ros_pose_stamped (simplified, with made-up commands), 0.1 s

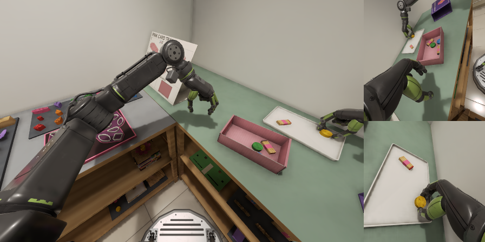R 423 -606 821, 1 -1 -100, 95 30 0, 28, tips 14 26 124, 24 70 126, 6 67 124, -10 41 60, -21 40 54. L 472 -77 897, -2 -2 -100, 13 99 -2, 56, tips 15 -11 125, 24 -82 125, 7 -83 125, -10 -40 66, -22 -39 60. Base. Head 0 45. Camera 103 -3 1204, 71 0 -71, 0 -100 0
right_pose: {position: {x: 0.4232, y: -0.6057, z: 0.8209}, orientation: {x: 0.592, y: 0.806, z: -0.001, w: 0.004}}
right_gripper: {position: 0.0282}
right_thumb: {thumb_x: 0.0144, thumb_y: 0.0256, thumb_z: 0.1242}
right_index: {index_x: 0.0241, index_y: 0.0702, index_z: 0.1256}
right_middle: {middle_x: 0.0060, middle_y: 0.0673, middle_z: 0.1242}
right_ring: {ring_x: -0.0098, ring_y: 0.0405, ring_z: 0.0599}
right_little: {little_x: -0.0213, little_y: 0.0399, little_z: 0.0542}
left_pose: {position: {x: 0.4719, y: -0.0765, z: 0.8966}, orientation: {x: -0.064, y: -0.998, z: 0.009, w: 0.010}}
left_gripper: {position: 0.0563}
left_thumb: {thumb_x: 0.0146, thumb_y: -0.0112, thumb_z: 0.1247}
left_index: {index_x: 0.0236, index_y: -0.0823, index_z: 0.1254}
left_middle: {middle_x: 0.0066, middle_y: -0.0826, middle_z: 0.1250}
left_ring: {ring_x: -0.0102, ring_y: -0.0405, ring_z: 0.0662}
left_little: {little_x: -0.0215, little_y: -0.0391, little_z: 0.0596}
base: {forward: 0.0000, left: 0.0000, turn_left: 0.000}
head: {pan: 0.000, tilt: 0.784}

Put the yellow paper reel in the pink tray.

right_pose: {position: {x: 0.4227, y: -0.5991, z: 0.8410}, orientation: {x: 0.592, y: 0.806, z: 0.000, w: 0.004}}
right_gripper: {position: 0.0130}
right_thumb: {thumb_x: 0.0157, thumb_y: 0.0359, thumb_z: 0.1220}
right_index: {index_x: 0.0232, index_y: 0.0608, index_z: 0.1235}
right_middle: {middle_x: 0.0060, middle_y: 0.0655, middle_z: 0.1236}
right_ring: {ring_x: -0.0098, ring_y: 0.0411, ring_z: 0.0581}
right_little: {little_x: -0.0212, little_y: 0.0409, little_z: 0.0525}
left_pose: {position: {x: 0.4719, y: -0.0767, z: 0.8966}, orientation: {x: -0.064, y: -0.998, z: 0.009, w: 0.010}}
left_gripper: {position: 0.0561}
left_thumb: {thumb_x: 0.0147, thumb_y: -0.0110, thumb_z: 0.1247}
left_index: {index_x: 0.0236, index_y: -0.0825, index_z: 0.1255}
left_middle: {middle_x: 0.0066, middle_y: -0.0825, middle_z: 0.1250}
left_ring: {ring_x: -0.0103, ring_y: -0.0405, ring_z: 0.0661}
left_little: {little_x: -0.0213, little_y: -0.0391, little_z: 0.0590}
base: {forward: 0.0001, left: 0.0002, turn_left: 0.000}
